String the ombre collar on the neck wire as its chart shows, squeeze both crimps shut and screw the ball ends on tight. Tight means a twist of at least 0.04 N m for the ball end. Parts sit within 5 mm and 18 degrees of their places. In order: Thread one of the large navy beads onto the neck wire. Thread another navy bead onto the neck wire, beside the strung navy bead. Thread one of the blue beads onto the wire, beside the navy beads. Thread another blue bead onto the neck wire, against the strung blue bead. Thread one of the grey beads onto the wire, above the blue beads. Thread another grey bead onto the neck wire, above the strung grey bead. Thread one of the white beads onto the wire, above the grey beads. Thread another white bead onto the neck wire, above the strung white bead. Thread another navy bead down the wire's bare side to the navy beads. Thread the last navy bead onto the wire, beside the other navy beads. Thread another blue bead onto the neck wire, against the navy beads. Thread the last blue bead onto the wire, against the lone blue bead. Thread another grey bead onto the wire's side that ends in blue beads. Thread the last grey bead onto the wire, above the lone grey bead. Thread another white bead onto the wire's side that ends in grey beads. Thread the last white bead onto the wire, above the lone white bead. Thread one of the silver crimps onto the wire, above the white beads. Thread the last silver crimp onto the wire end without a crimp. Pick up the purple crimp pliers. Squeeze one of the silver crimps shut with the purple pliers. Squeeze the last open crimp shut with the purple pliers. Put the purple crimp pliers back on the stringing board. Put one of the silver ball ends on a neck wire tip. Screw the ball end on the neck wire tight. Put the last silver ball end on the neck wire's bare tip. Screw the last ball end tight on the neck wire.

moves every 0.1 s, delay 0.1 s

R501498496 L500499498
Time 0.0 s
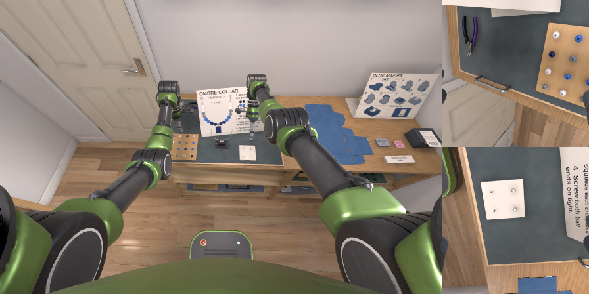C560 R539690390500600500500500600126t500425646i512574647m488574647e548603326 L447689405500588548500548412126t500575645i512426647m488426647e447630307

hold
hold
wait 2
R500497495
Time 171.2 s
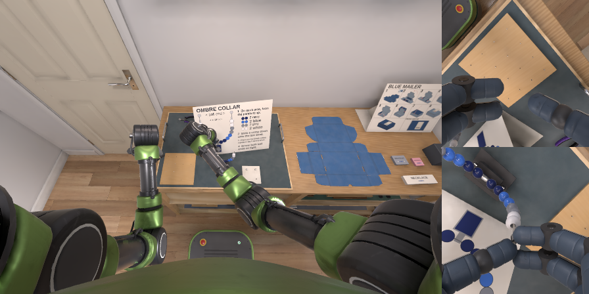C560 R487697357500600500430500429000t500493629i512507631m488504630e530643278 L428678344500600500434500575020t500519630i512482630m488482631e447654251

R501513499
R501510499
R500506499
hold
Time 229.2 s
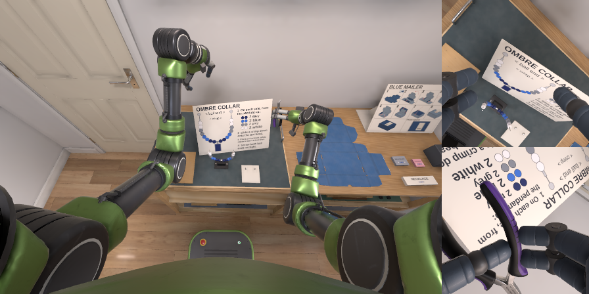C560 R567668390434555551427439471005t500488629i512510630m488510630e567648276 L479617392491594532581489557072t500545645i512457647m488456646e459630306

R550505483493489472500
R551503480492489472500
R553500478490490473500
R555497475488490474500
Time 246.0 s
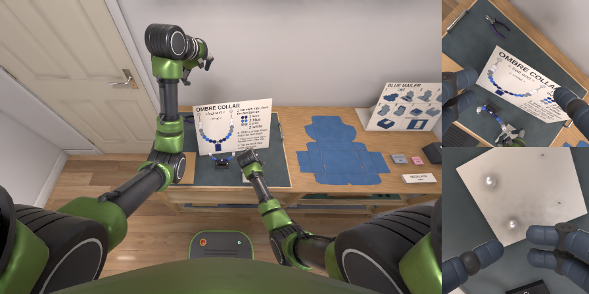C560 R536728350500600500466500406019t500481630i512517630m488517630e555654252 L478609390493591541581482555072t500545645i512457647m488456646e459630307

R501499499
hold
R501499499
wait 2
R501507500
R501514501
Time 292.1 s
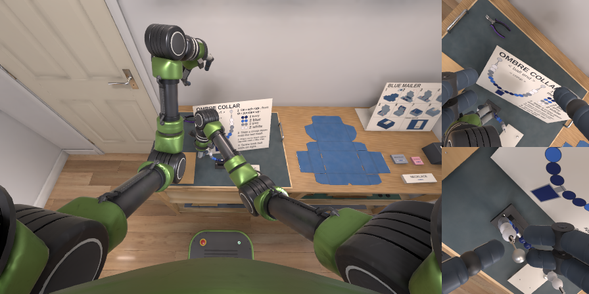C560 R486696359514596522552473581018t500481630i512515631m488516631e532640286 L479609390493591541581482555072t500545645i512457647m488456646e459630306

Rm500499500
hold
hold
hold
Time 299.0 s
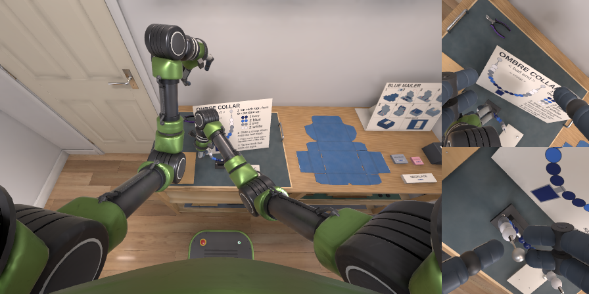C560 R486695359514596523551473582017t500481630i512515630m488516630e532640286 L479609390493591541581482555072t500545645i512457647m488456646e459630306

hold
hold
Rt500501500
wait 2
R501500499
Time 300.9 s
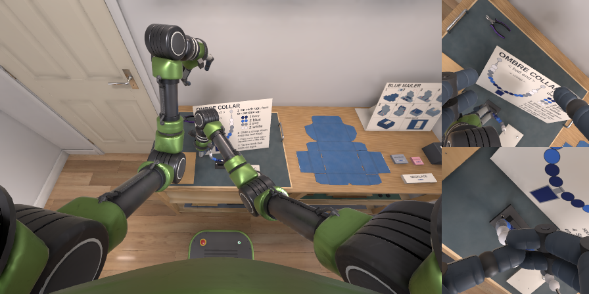C560 R486695359514596523551473582000t500500622i512502626m488508629e532640286 L479609390493591541581482555072t500545645i512457647m488456646e459630306

Rt500510494i500490496m500486492
hold
Ri500490495m500486492
Rt500510492i500489494m500485491
Rt500506495i500493496m500489493
Rt500495501i500503500m500498497
Rt500485505i500513503m500508500
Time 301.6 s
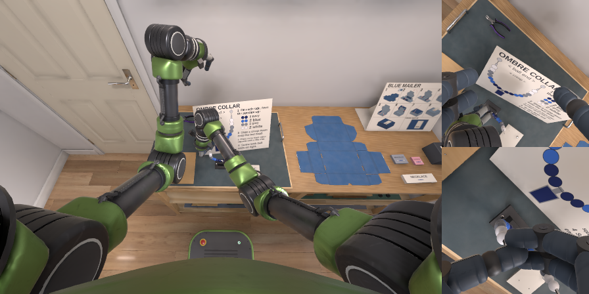C560 R486695359514596523552473581000t500501623i512501627m488506629e532640286 L479609390493591541581482555072t500545645i512457647m488456646e459630306

Rt500483506i500515503m500510501
Rt500483507i500512503m500511502
Rt500488505
Rt500496501i500502501m500502501
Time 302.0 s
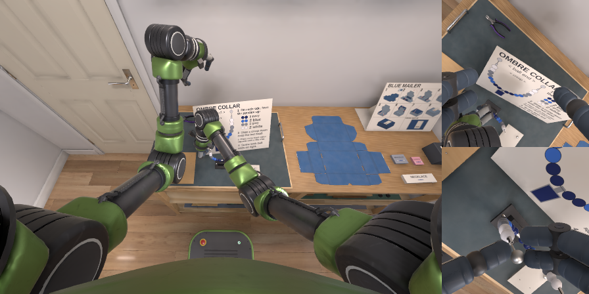C560 R486696359514596522552473581012t500485629i512514630m488515630e532640286 L479609390493591541581482555072t500545645i512457647m488456646e459630306

Rt500501500m500499500
Rt500502499
hold
hold
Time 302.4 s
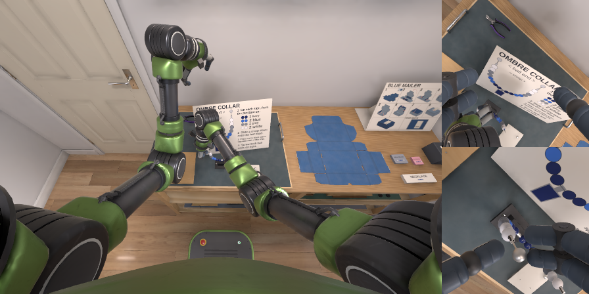C560 R486696359514596522552473581017t500482630i512516631m488517631e532640286 L479609390493591541581482555072t500545645i512457647m488456646e459630306

hold
hold
Rt500504500i500496500m500496500
Rt500505500i500495500m500495500
Rt500505500i500495500m500495500
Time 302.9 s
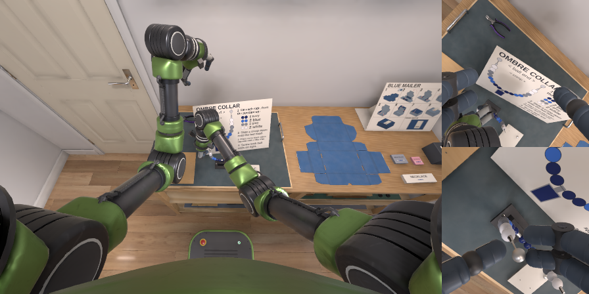C560 R486696359514596523552473581012t500485629i512514631m488514631e532640286 L479609390493591541581482555072t500545645i512457647m488456646e459630306

Rt500505500i500495500m500499500
Rt500505500i500495500m500501500
R500499499t500499500i500495500
Rt500500499i500500499m500499499
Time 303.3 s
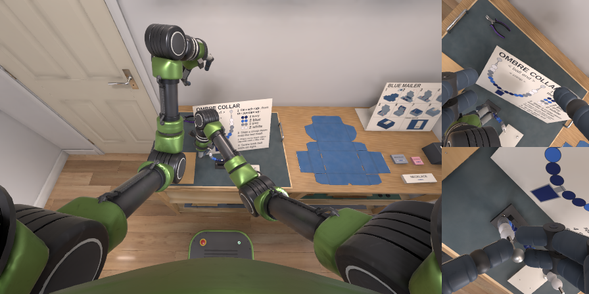C560 R486696359514596523552473581004t500490630i512508631m488514631e532640286 L479609390493591541581482555072t500545645i512457647m488456646e459630306

Rt500508495i500496497m500492496
Rt500516489i500491493m500487493
Rt500519485i500487491m500483490
Rt500515488i500490494
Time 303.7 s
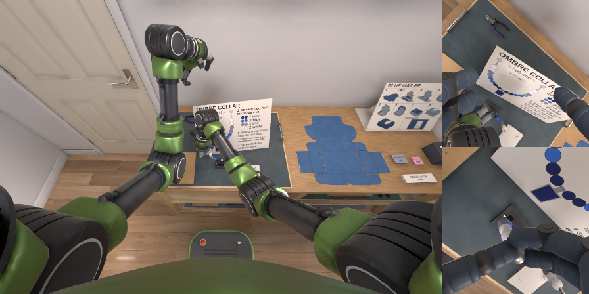C560 R486696359514596523552473581000t500495626i512503627m488512630e532640286 L479609390493591541581482555072t500545645i512457647m488456646e459630306

Rt500509494i500492497m500487493
Rt500508495i500491496m500488493
hold
Rt500510494i500489495m500488493
hold
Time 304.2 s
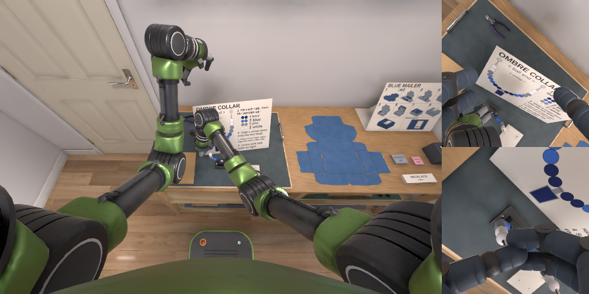C560 R486695359514596523552473581000t500501623i512502626m488506628e532640286 L479609390493591541581482555072t500545645i512457647m488456646e459630306

Rm500487493
Rt500505496i500493496m500491495
Rt500494502i500504501m500500499
Rt500484505i500513503m500508501
Rt500483506i500514503m500510502
Rt500483507
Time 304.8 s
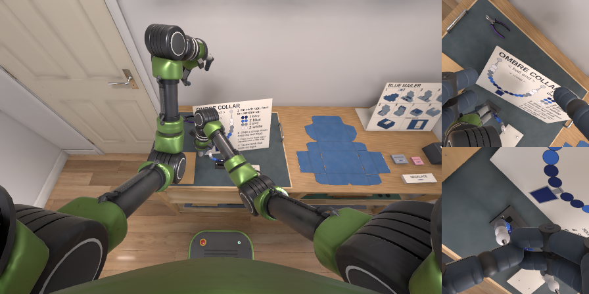C560 R486695359514596523552473581000t500494625i512508629m488510629e532640286 L479609390493591541581482555072t500545645i512457647m488456646e459630306

Rt500489504
Rt500497501m500502500
Rm500501500
Rt500502499
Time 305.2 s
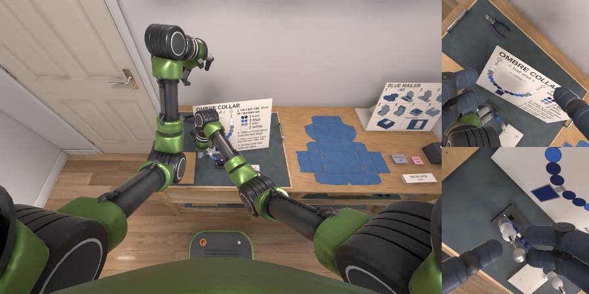C560 R486696359514596523552473581018t500481630i512516630m488516631e532640286 L479609390493591541581482555072t500545645i512457647m488456646e459630306

hold
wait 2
Rt500504500i500496500m500496500
Rt500505500i500495500m500495500
Rt500505500i500495500m500495500
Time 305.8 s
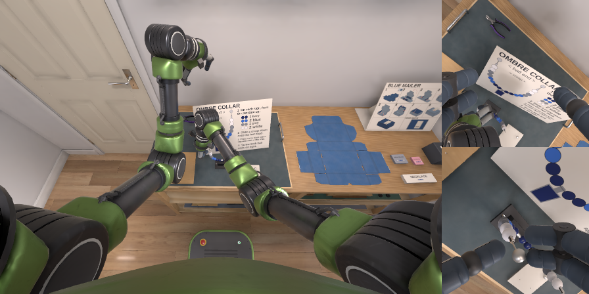C560 R486696359514596523552473581015t500483629i512515631m488516631e532640286 L479609390493591541581482555072t500545645i512457647m488456646e459630306

Rt500505500i500495500m500499500
Rt500505500i500495500
Rt500501500i500495500
Rt500499500i500495500
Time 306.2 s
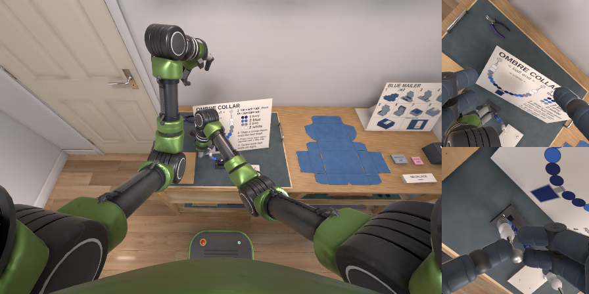C560 R486696359514596523552473581004t500490630i512509631m488513631e532640286 L479609390493591541581482555072t500545645i512457647m488456646e459630306

Rt500507495i500496497m500493496
Rt500515489i500492493m500487493
Rt500519484i500488490m500483490
Rt500515488i500491493
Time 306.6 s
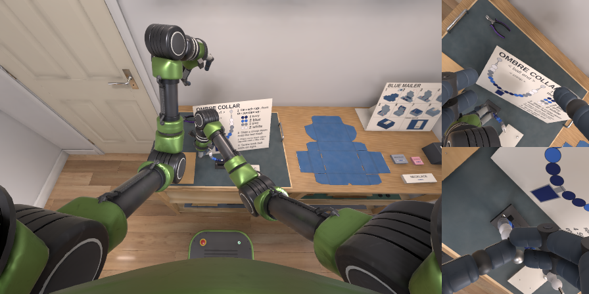C560 R486696359514596523552473581000t500493627i512503628m488512630e532640286 L479609390493591541581482555072t500545645i512457647m488456646e459630306

Rt500509494i500492496m500487493
Rt500508495i500491496m500488493
hold
Rt500510495i500490496m500488493
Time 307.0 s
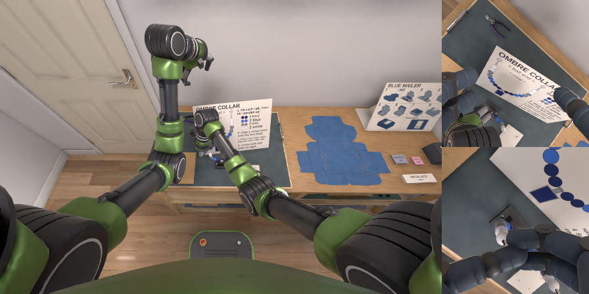C560 R486695359514596523552473581000t500501622i512502626m488506628e532640286 L479609390493591541581482555072t500545645i512457647m488456646e459630306

Rt500510494
Rt500509494
Rt500503497i500495497m500493495
Rt500491503i500506501m500502499
Rt500483506i500513503m500509501
Rt500483506i500513503m500510502
Rt500483507m500507502
